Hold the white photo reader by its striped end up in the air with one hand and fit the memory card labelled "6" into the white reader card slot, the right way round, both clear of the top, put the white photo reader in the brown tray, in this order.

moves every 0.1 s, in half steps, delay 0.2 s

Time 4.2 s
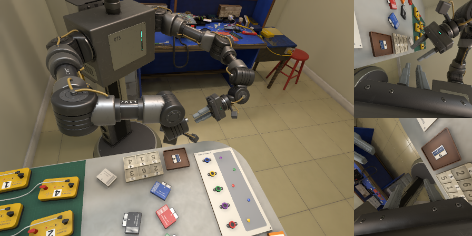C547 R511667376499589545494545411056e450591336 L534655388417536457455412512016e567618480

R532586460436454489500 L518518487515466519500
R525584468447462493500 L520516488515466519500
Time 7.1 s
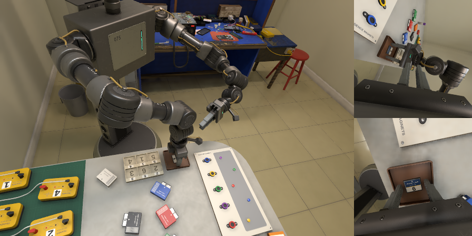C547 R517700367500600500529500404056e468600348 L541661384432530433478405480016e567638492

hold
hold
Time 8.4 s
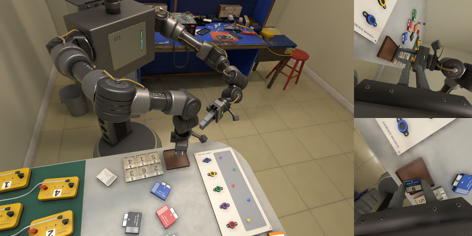C547 R520683369499600508479507403042e466593347 L541661384432530432478405480016e567638492

R519468515514598507500
R519468515514600507500e489504490
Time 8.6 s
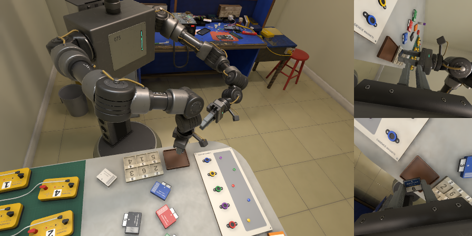C547 R522680371499599513447511416042e466592348 L541661384432530433478405480016e567638492

R520470513514600507500e488500489
R522470514514600507500e488502489
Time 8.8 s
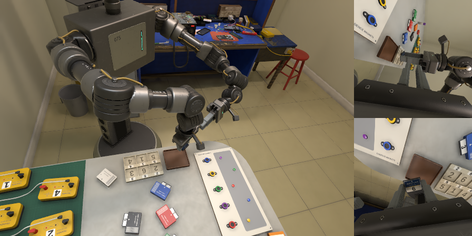C547 R524677372502598517422513439042e464592346 L541661384432530432478405480016e567638492

R523470512516598508500e488506489
R521470511516598508500
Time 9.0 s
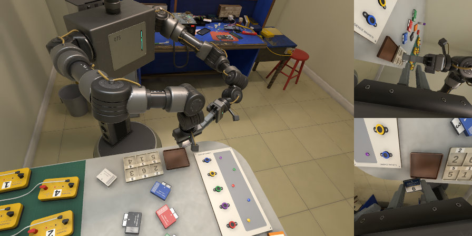C547 R526674373506598521405513470042e463592345 L541661384432530432478405480016e567638492

R521470511514600507500e484500487
R521470511514596507500e488494492
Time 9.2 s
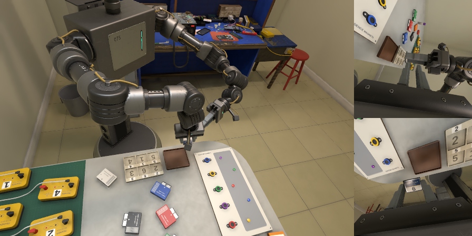C547 R529671375511597523401510504042e462593344 L541661384432530432478405480016e567638492

R523472512512586506500e496494498
R522476514511570506500
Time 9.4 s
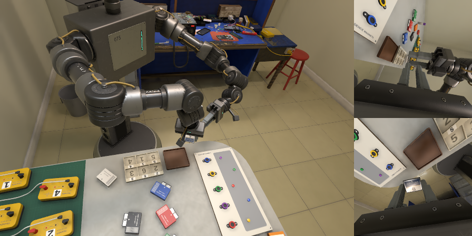C547 R531668376517596523408507537042e461593343 L541661384432530432478405480016e567638492

R523480516507550504500
R521484515504530502500
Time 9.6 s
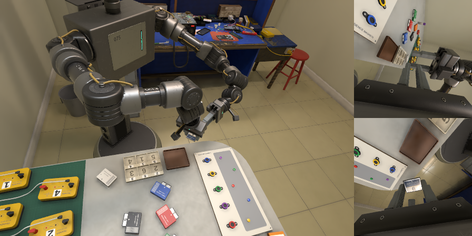C547 R533666377520595522420504560042e461593343 L541661384432530432478405480016e567638492

R514490512502514501500
hold
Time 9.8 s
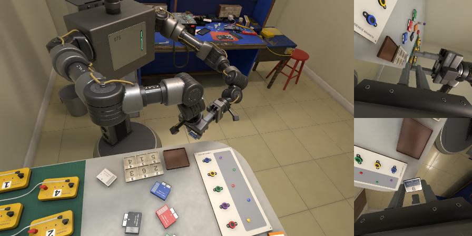C547 R535664378522595521428502569042e462593344 L541661384432530433478405480016e567638492

L500500500
R498500499500500500500
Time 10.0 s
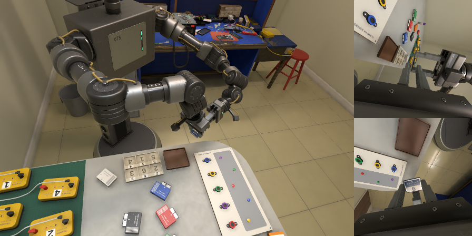C547 R536663379522595520429502571042e463592345 L541661384432530432478405480016e567638492

hold
hold
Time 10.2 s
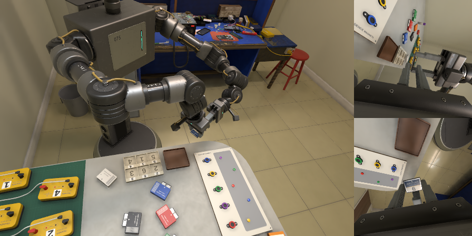C547 R536663379522595520429501571042e463592345 L541661384432530433478405480016e567638492

hold
L494502495500498500496
L486504488
L481506484
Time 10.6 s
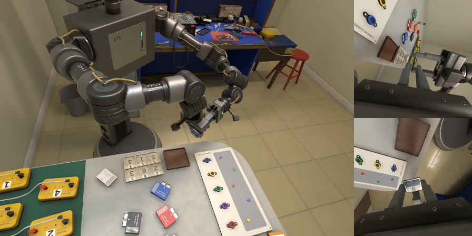C547 R536663379522595520429501571042e463592345 L541661384433530432478405480016e566638492

L483506485
L487506486
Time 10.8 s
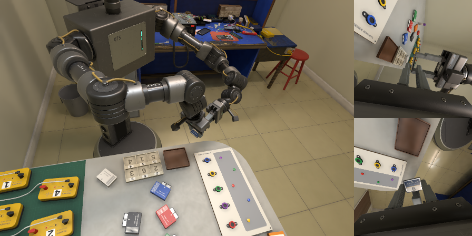C547 R536663379522595520429501571042e463592345 L539661383433530432478405480012e566639491

L489504490
L494502495
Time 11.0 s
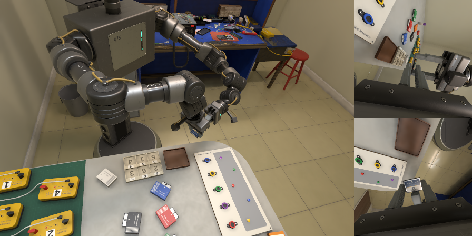C547 R536663379522595520429501571042e463592345 L538662381433530432478405480012e565640489

hold
hold
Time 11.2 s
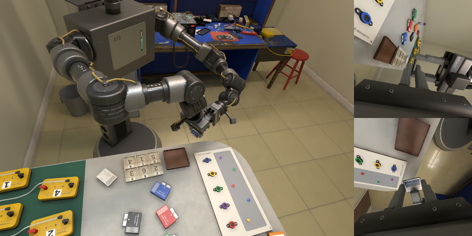C547 R536663379522595520429501571042e463592345 L537662380433530432478405480012e565640489

L500500500501500498488
hold
hold
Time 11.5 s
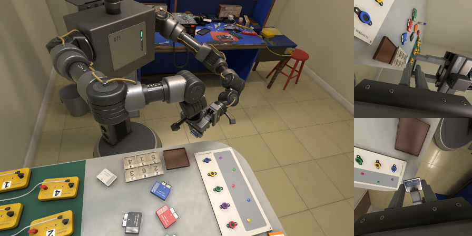C547 R536663379522595520429501571042e463592345 L537663380433530432478405480012e565640489

hold
hold
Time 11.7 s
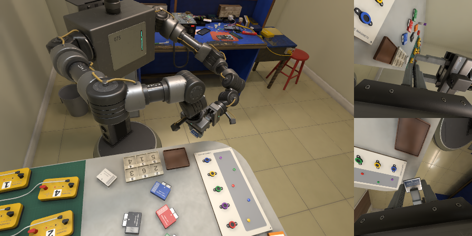C547 R536663379522595520429501571042e463592345 L537663380433530432477405479003e565640488

hold
R500500500500500500512
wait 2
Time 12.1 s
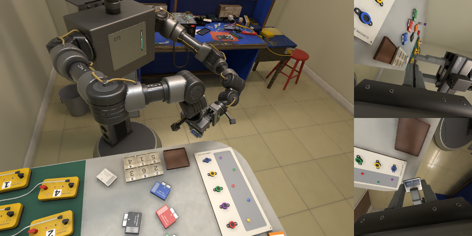C547 R536663379522595520429501571042e463592345 L537663380433530432477405479003e565640488

hold
R490498493500500500508
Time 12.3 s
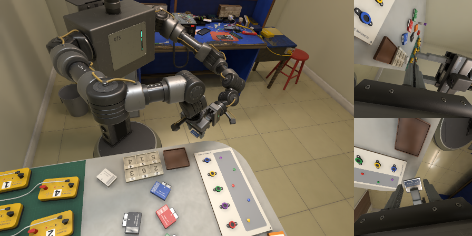C547 R536663379522595520429501571054e463592345 L537663380433531432477405479003e565640488

R477496479
R455496461499506502500e457484471
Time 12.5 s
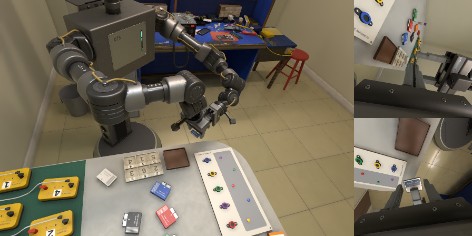C547 R536663379522595520429501571061e462592345 L537663380433531432477405479003e565640488

R431502446500516504500e435478460
R410510442501530507500
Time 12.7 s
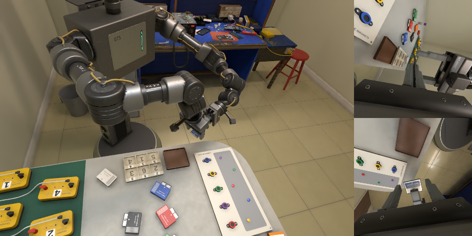C547 R533663376522595520430501571062e458592342 L537663380433530432478405479003e565640488

R396522444499544511500
R390528448500552513500e416498459
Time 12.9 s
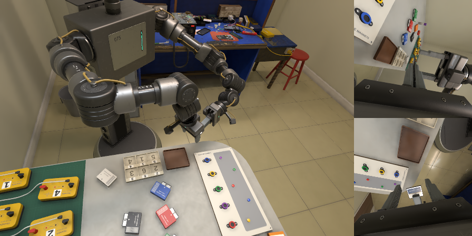C547 R526663371522596519434500576062e450590337 L537663380433530432477405479003e565640488

R390532448500554513500e414496462
R389530449500556513500e415502468
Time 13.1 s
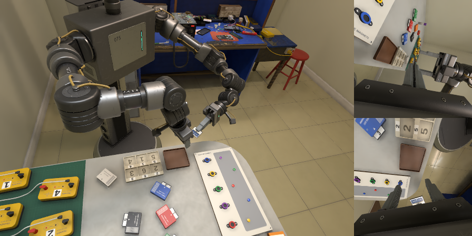C547 R515666365521597514448499585062e442591332 L537663380433531432477405479003e565640488

R386532450499556515500e417502473
R386532450501556516500e419498478
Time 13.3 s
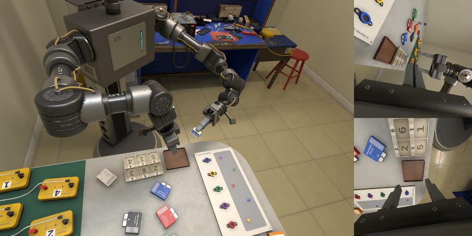C547 R504669360520597511465497594062e433591329 L537662380433530432477405479003e565639488

R389530449501556516500e417498482
R386532450499556515500e418500485
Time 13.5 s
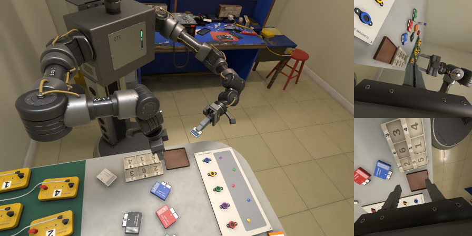C547 R493672355516598507484496599062e425591327 L537663380433531432477405479003e565640488

R386532450499556515500e418498489
R388530451500556513500e418502494
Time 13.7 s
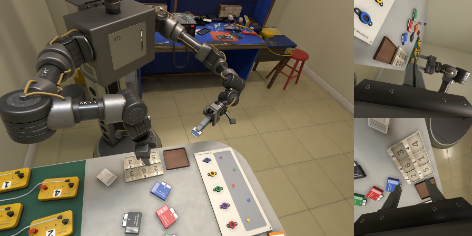C547 R481676350512599504505495600062e416591325 L537663380433531432477405479003e565640488

R388534451500556513500
R401540456500548513500
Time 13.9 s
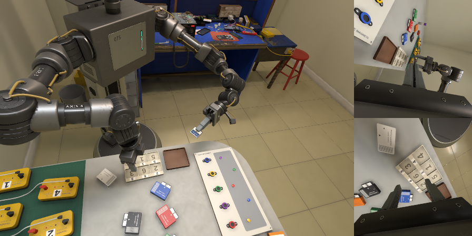C547 R470679345508600502524496597062e408591324 L537662380433531432477405479003e565640488

R424550468499536511500
R454552481499522506500
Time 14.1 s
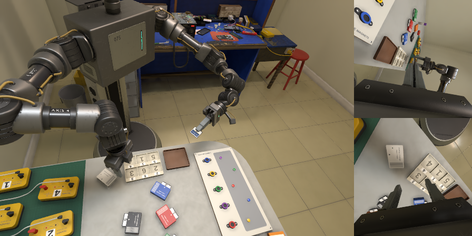C547 R459682340504600501543498590062e399594324 L537663380433531432477405479003e565640488

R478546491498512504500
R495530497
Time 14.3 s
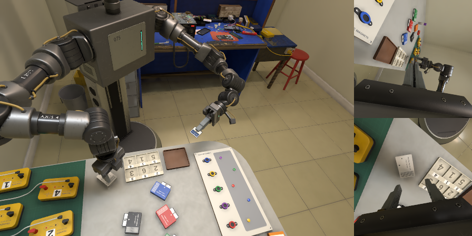C547 R452687337501600500553499585062e396597324 L537662380433531432477405479003e565640488

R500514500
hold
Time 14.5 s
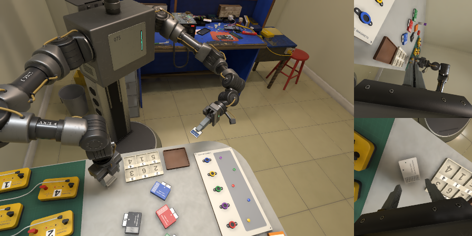C547 R450692336500600500555500583062e396599324 L537663380433531432477405479003e565640488

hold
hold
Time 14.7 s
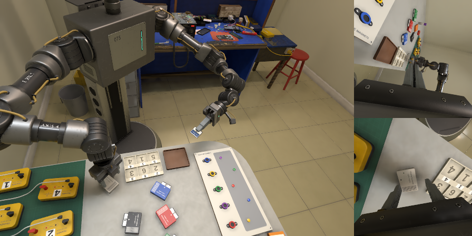C547 R450693336500600500555500583062e396599324 L537663380433531432477405479003e565640488

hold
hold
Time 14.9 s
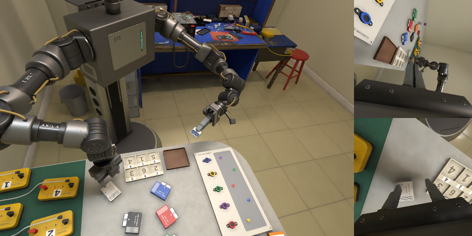C547 R450693336500600500555500583062e396599324 L537663380433531432477405479003e565640488

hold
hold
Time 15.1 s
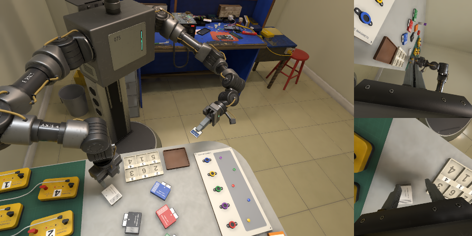C547 R450693336500600500555500583062e396599324 L537663380433531432477405479003e565640488

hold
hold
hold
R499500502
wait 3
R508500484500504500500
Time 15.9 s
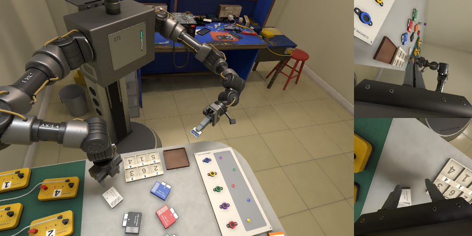C547 R450693336500600500555500583062e396599324 L537663380433531432477405479003e565640488

R517500464500508500500
R528500442500514500500
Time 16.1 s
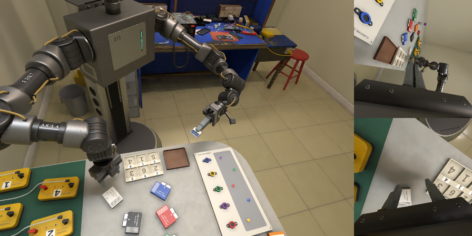C547 R451693335500600500556500583062e397599324 L537663380433531432477405479003e565640488

R531500431500516500500e523492499 L500500500
R532500429500518500500
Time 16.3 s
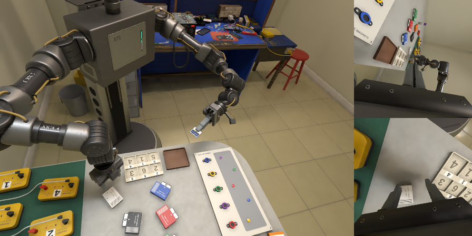C547 R453693330500600500559500581062e398599324 L537663380433531432477405479003e565640488

R529500436500516500500
R520500452500512500500
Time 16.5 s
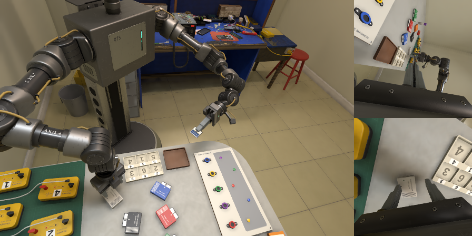C547 R456693323500600500564500577062e401598323 L537662380433531432477405479003e565639488

R516500465498508499500
R507500481
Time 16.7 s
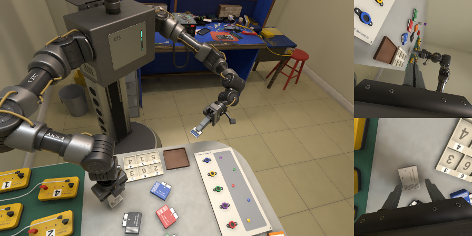C547 R459693318500600501568500574062e404599323 L537663380433531432477405479003e565640489

hold
R500500500500500500500
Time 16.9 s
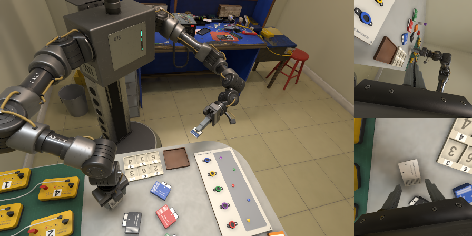C547 R460693315500600500569500572062e405599323 L537663380433531432477405479003e565640488

hold
hold
hold
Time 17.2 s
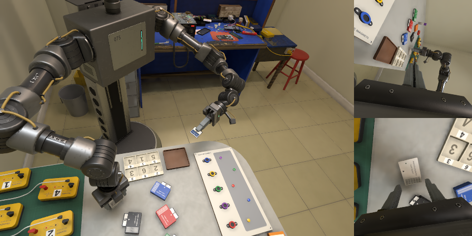C547 R460693315500600500569500572062e405599323 L537663380433531432477405479003e565640488

hold
R499512502
R501526503
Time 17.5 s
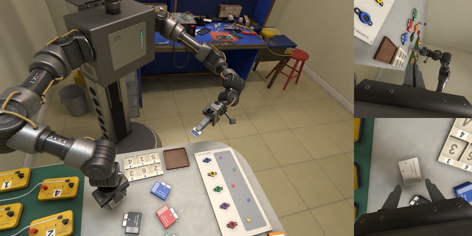C547 R460693315500600500569500572062e405599323 L537663380433531432477405479003e565640488

R502534501
R503530499
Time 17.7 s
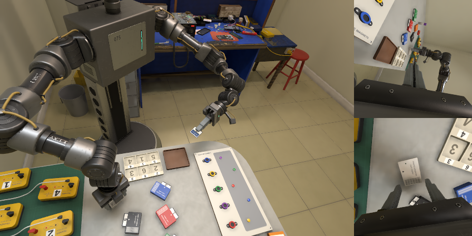C547 R460695315500600500569500572062e405600323 L537662380433531432477405479003e565640488

R498522499
R499514502
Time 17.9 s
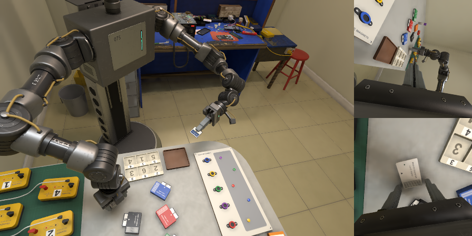C547 R460699315500600500569500572062e406602323 L537663380433531432477405479003e565640488

hold
R500502500
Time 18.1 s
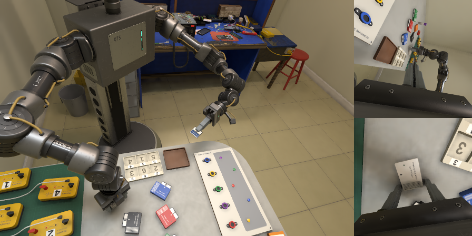C547 R460700315500600500569500572062e406603323 L537663380433531432477405479003e565640488

hold
R500500500
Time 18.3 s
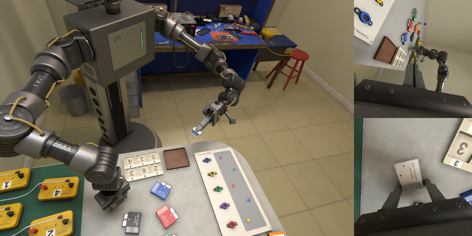C547 R460701315500600500569500572062e406603323 L537663380433531432477405479003e565640488

hold
R499500502500500500475
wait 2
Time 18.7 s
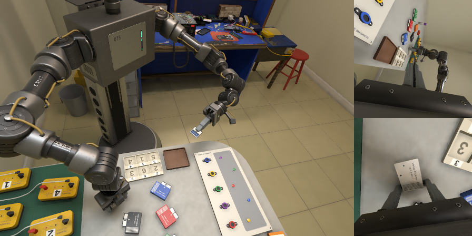C547 R460701315500600500569500572062e406603323 L537663380433531432477405479003e565640488

hold
hold
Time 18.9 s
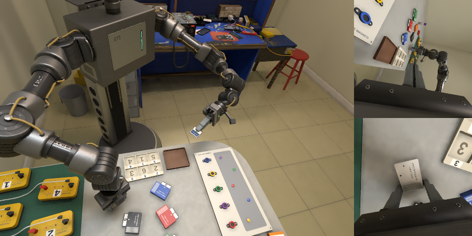C547 R460701315500600500569500572049e406603323 L537663380433531432477405479003e565640488

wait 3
R500476500
R504454502500496500500
